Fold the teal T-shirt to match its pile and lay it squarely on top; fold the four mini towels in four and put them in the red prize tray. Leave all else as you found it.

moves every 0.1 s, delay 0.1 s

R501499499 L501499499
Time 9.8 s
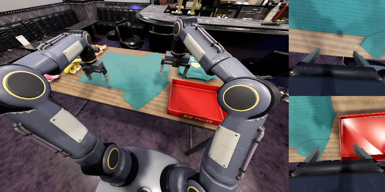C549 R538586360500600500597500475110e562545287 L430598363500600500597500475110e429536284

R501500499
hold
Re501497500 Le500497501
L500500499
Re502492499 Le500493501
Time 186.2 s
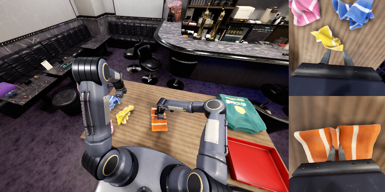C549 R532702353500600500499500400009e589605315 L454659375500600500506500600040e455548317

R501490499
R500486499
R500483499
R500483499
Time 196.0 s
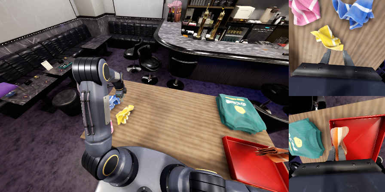C549 R703658278507596526476527407009e633593222 L453659376500600500506500600040e455548317

R499504498509500498500
R498506499511500498500
R499507499512500497500
R499508498512500497500
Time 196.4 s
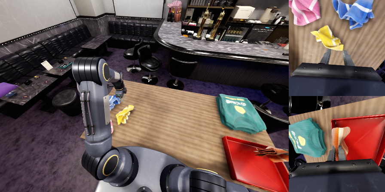C549 R703659278509593537478538410009e632595216 L453659376500600500506500600040e455548317

R499509498512500497500
R498509498512499497500
R499509498512499497500
R499510497512500497500
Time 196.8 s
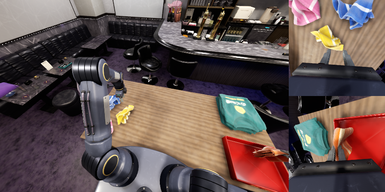C549 R703664277512585551480553417009e630601207 L453659376500600500506500600040e455548317

R498511498512500497500
R498511498512500497500
R498509498510500497500
R499507498508500498500e495521490 Le499500500
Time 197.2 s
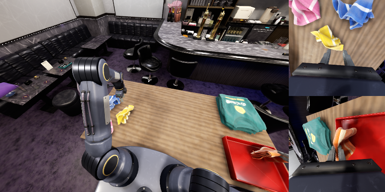C549 R703668277515575564482566427009e627610200 L453659376500600500506500600040e455548317

Re498514496
R499500499
hold
hold
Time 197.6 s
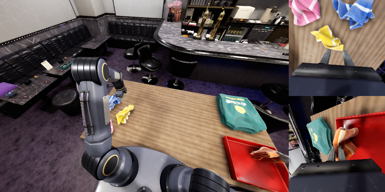C549 R703670277516570569483571432009e626615198 L453658376500600499506501600040e454548317

hold
hold
R498500500
hold
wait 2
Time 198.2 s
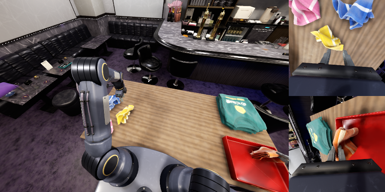C549 R703670277516570569483571431009e626615198 L453658376500600500506500600040e454548317

R499499500
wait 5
R498500496
R498502493
R497504489
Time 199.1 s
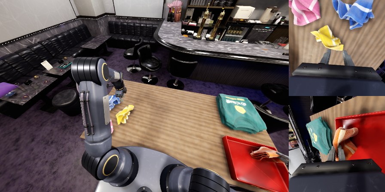C549 R703671276516571569483571431009e626615197 L453658376500600500506500600040e454548317

R496505487500500499500
R496507485
R496509485500501500500
R496510486
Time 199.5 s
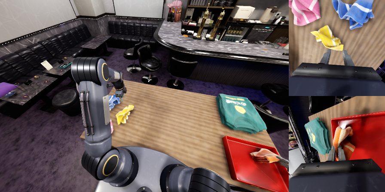C549 R702673271517571569484571431009e624616194 L453658376500600500506500600040e454548317

R496510487499500500500
R496510488
R496511488498500500500
R496512488
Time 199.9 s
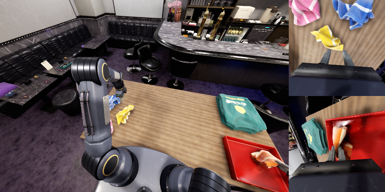C549 R700678266517571568483570430009e622619192 L453658376500600500506500600040e454548317

R496512489498500501500
R496513489498500501500
R497513490497500500500
R497513490497500500500
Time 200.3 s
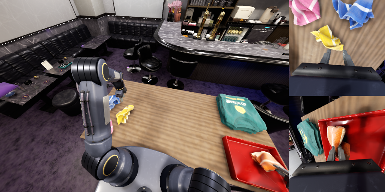C549 R699684262516574566483568428009e621621190 L453658376500600500506500600040e454548317

R497513490497500501500
R497515491496500501500
R497515492496500501500
R497515493495500501500
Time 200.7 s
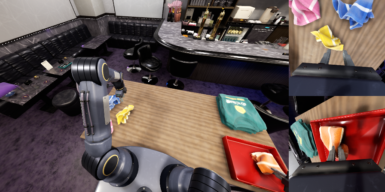C549 R699690258515577562482564425009e621622190 L453658376500600500506500600040e454548317

R497514493495500501500
R497512494496500501500
R498509495
R499504497498500500500
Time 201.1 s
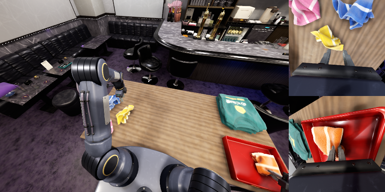C549 R698696256514580558481560422009e622624191 L453658376500600500506500600040e454548317

hold
R498500499499500500500
hold
hold
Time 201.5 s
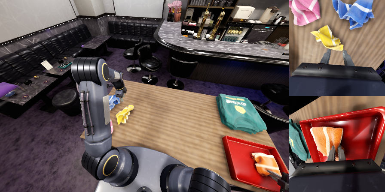C549 R698697256514581558481559422009e622624192 L453658376500600500506500600040e455548317

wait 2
R499498498501500500500
R499495498502500499500
R498491497504500499500
R498488498506500499500
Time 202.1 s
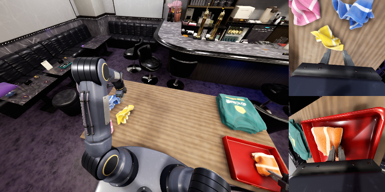C549 R698696255515579559481561423009e621625191 L453658376500600500506500600040e454548317

R498487498507500498500
R499487498507500498500
R498486497507500498500
R498487498507500498500
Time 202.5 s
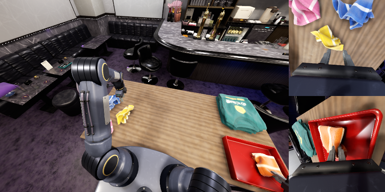C549 R698691255516573566483568429009e618626188 L453658376500600500506500600040e454548317

R498489498506500499500
R499491499505500499500e494511497
R499494499503500499500
hold
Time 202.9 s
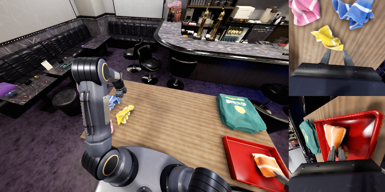C549 R697688254518568571484574434009e616629185 L453658376500600500506500600040e454548317

R499499499
hold
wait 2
R499500500501500502500
R499502500500500504500
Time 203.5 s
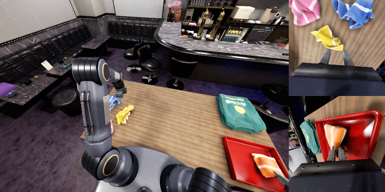C549 R697688254518567572484574434009e615630185 L453659376500600500506500600040e455548317

R500505500500499506500
R500506500500499507500
R500506500500500509500
R500506500499500509500
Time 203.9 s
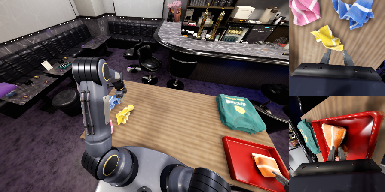C549 R698691254511569572478572434009e618631189 L453659376500600500506500600040e454548317

R500506500499500509500
R500506500499500509500
R500504500500500507500
R500503500500500505500
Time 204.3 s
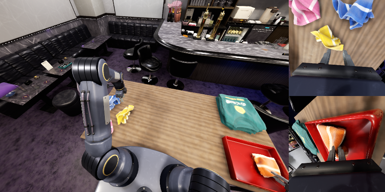C549 R698693254502571571469568433009e623632195 L453659376500600500506500600040e454548317

R499501500500500503500
hold
hold
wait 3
R500499499
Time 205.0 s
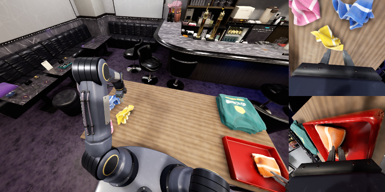C549 R698694255499571571467567433009e624633199 L453659376500600500506500600040e454548317

hold
hold
hold
R499497499500500500512
R499497499500500500524
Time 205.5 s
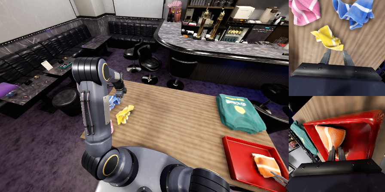C549 R699694254499570571467567433009e625633199 L453659376500600500506500600040e454548317

R499497499
R499497500
hold
R499498499
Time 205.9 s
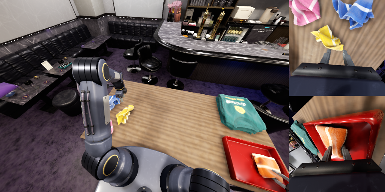C549 R699693254499571571467567433033e625632199 L453659376500600500506500600040e454548317

R499496496
R499492492
R499489490
R499488488
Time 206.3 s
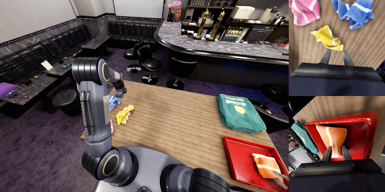C549 R699692253499571571467567433033e624631198 L453659376500600500506500600040e454548317

R499487487
R499486487
R499481488
R499476489
